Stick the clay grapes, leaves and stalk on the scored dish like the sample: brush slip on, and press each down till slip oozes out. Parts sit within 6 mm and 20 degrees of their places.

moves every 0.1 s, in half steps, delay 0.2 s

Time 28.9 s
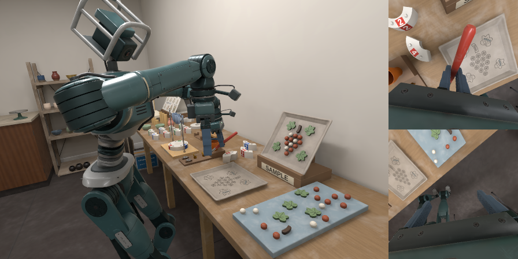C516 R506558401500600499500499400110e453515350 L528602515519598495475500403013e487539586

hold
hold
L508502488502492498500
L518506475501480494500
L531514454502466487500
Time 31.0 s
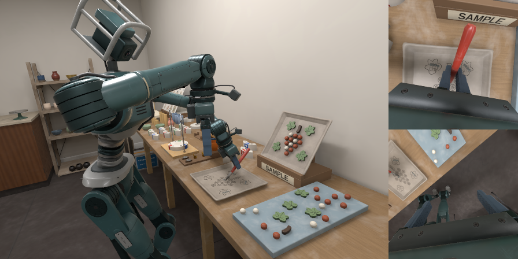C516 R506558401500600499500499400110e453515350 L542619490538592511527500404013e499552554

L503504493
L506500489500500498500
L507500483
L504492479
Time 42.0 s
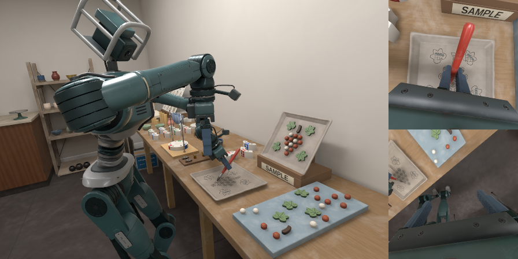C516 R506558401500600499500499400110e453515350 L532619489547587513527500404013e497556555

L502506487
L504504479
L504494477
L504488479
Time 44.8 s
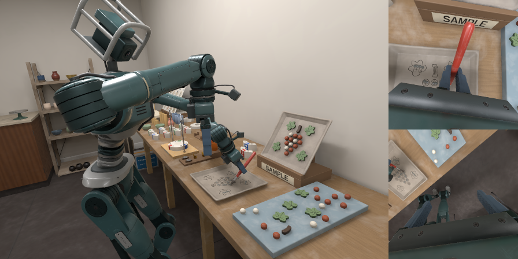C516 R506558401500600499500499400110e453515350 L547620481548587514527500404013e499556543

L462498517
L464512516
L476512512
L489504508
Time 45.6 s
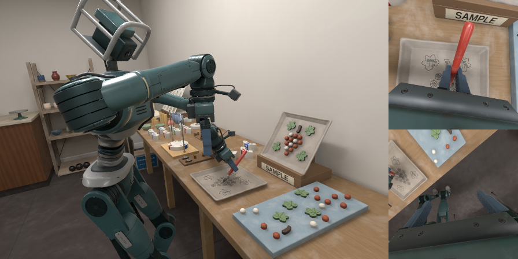C516 R506558401500600499500499400110e453515350 L538620487549586513527499404013e498556551

L495488507502500500500
hold
hold
hold
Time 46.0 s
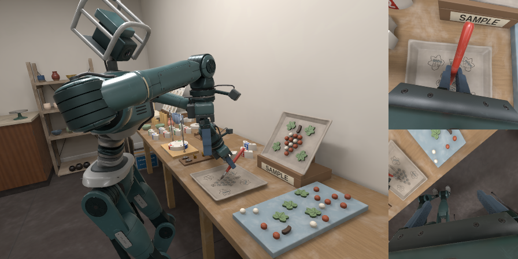C516 R506558401500600499500499400110e453515350 L537618490549586514527500404013e497555555

L497508505
L494514509
L494512509
L497506509
L500502512
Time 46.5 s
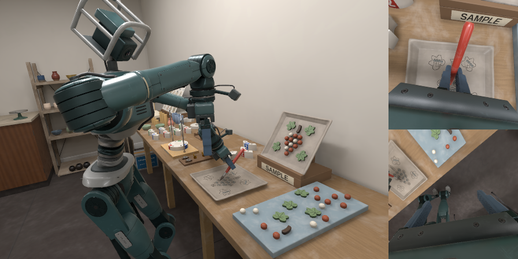C516 R506558401500600499500499400110e453515350 L536619491549586514527500404013e497556555

L503500520e499492518
L507492519e501486518
L511486514500500498500
L512496508
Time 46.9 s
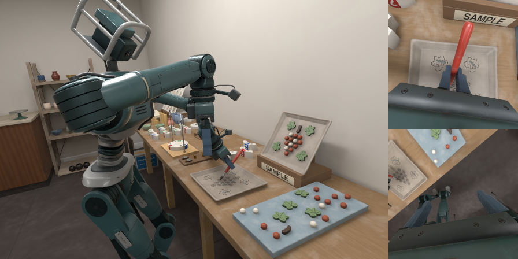C516 R506558401500600499500499400110e453515350 L536620493549586514527500404013e496556558

L511510506
L507512507
L505504507
L506500511
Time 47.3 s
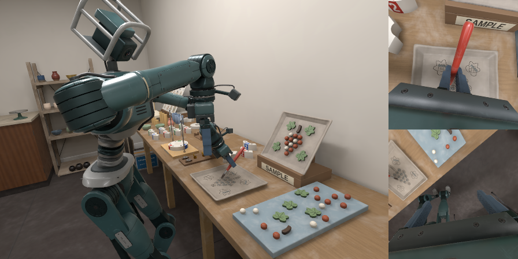C516 R506558401500600499500499400110e453515350 L538619496550586514527500404013e496554560

L509500517
L506500513
hold
hold
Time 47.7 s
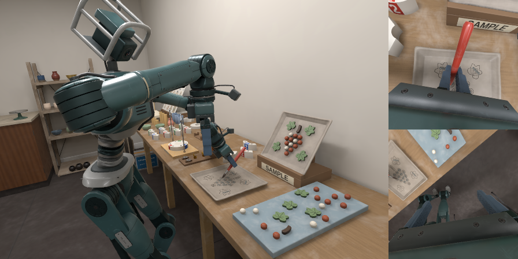C516 R506558401500600499500499400110e453515350 L540620498549586514527500404013e496554562

hold
hold
L500486500
L500470502
L501442516500504502500
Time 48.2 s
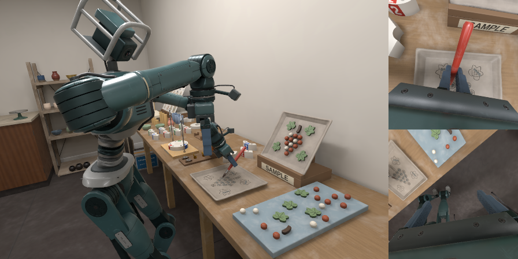C516 R506558401500600499500499400110e453515350 L540620499549586514527500404013e496554562

L502422534500510502500e498448547
L505418564501520504500
L503432589501528506500
L503448607501534508500
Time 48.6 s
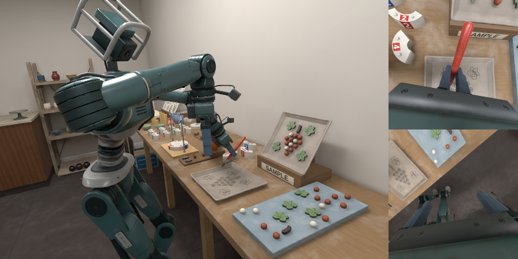C516 R506558401500600499500499400110e453515350 L540606504549586511522500402013e496548568

L502462613501536506500
L500474618499538506500e408462601
L498482618499538504500e402466588
L495490621500538502500e401474572
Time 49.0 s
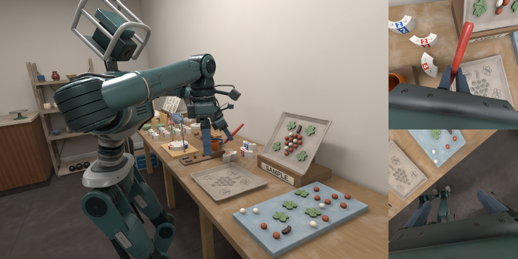C516 R506558401500600499500499400110e453515350 L541596527546589499496501400013e483538590

L493496623500540500500
L491502623500540500500
L491506621500538498500
L489514620499538496500
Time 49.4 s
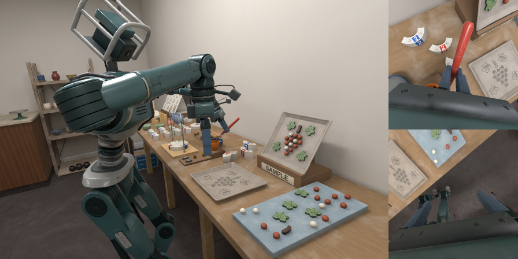C516 R506558401500600499500499400110e453515350 L540594553543589485468499405013e462532607

L486522618497538496500
L486530616497536494500
L484542606499534492500
L486554584499526494500
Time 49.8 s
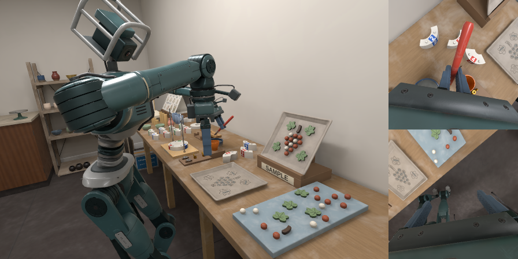C516 R506558401500600499500499400110e453515350 L537597579539588472444498417013e446531613

L491562554499518496500
L500560522
L506550501
L507534493
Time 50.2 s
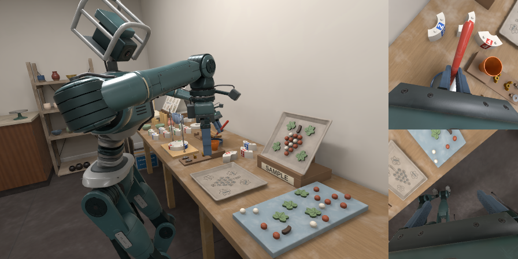C516 R506558401500600499500499400110e453515350 L534609595537586464431499428013e444533613

L503522495e511502496
L500512498e510498498
L500504500500502498500
hold
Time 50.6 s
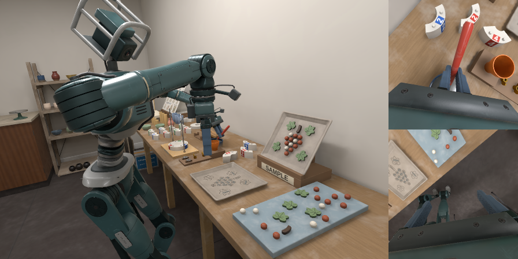C516 R506558401500600499500499400110e453515350 L536616594537586465431500428013e448535612

L500504500497500496500
hold
hold
hold
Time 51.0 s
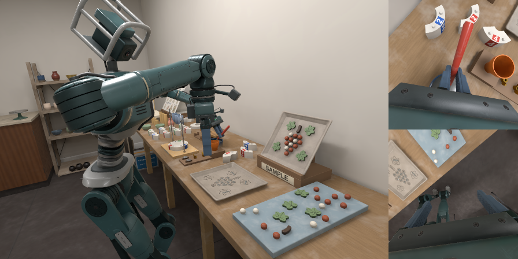C516 R506558401500600499500499400110e453515350 L536616594538585464431500428013e448535612

L500504500498502498500
hold
hold
L500478500
L497452496
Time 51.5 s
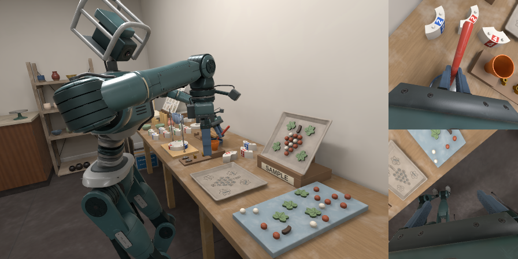C516 R506558401500600499500499400110e453515350 L536616594538585463430500428013e448535612

L496428476500496500500
L489422449501490504500
L485432415503484508500
L481452390504478510500
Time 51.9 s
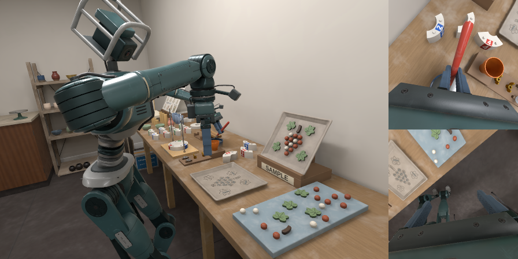C516 R506558401500600499500499400110e453515350 L535607592539585463431500428013e444532613

L476472376504476510500
L474484373503474508500
L473492371503474508500
L473500371501474508500e572504479
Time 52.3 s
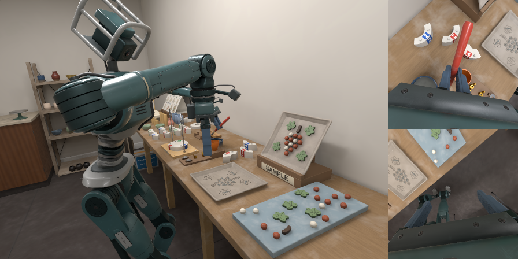C516 R506558401500600499500499400110e453515350 L531596570538588472442499418013e442530613

L473510371501472508500e590508468
L472514375503472506500
L472524385503476506500
L476528401503478504500
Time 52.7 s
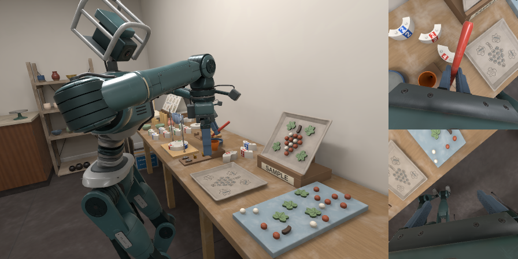C516 R506558401500600499500499400110e453515350 L526595543538591482459499409013e457532609

L484530432500484502500
L491526463500492502500
L496518487
L497510494500498500500
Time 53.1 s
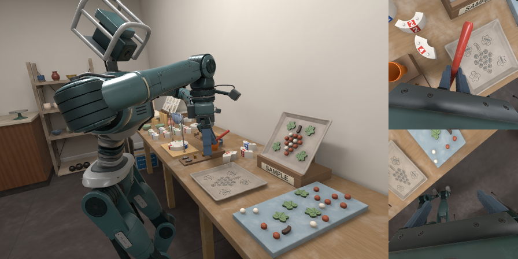C516 R506558401500600499500499400110e453515350 L520601522538592490474500404013e475538597

hold
hold
hold
L500478500
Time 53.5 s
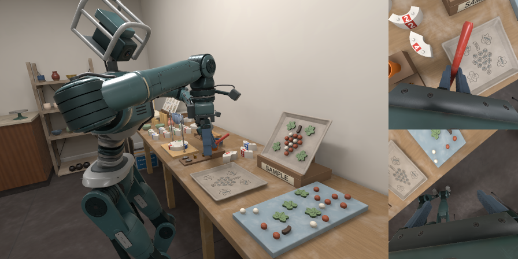C516 R506558401500600499500499400110e453515350 L520604519538592490475500403013e477540596

L496452499500498500500
L484420493500496500500
L471398487502492498500e513454496
L454390480501486496500e524448484
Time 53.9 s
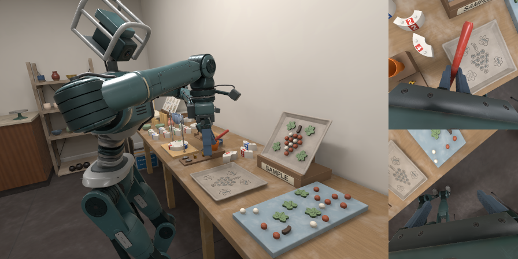C516 R506558401500600499500499400110e453515350 L519597519538592491476500403013e477538596

L444398471501478494500e539450467
L456426455502462487500
L478464443503448481500e590464391
L520526450500454480500e571488398
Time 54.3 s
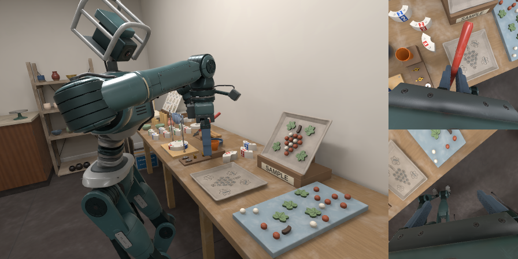C516 R506558401500600499500499400110e453515350 L509574514543590497489501401013e482528593

Re500496500 L553578468499466484500e541528432
L560608485498476488500e520560462
L553620491499484492500e510570474
L541624493499492494500e502568479
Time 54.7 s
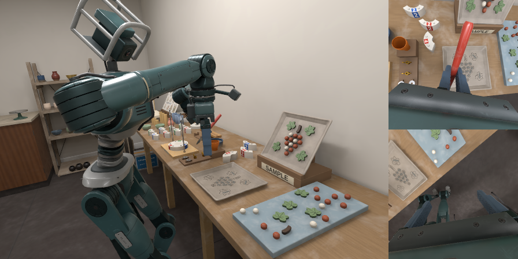C516 R506558401500600499500499400110e453515350 L515582505553584513520502402013e496527573

L530624495497496496500e493576485
L516616499498498498500
L508598501
L502564502500500500500
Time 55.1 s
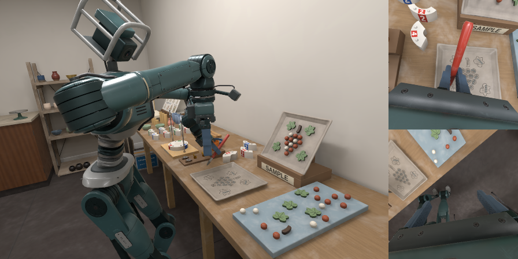C516 R506558401500600499500499400110e453515350 L523608504555582516527500404013e497541568

L500532500
L500512498
L499506496
L502506486
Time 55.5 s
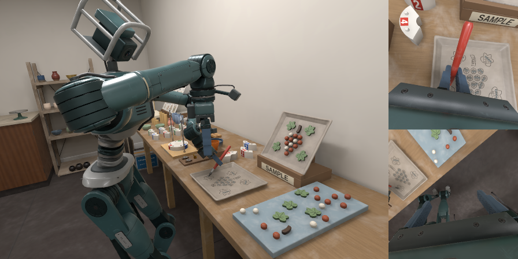C516 R506558401500600499500499400110e453515350 L524619504556582516527500404013e495550566

L504504475
L507504468
L508500466498500498500e511500468
L509492456500500498500
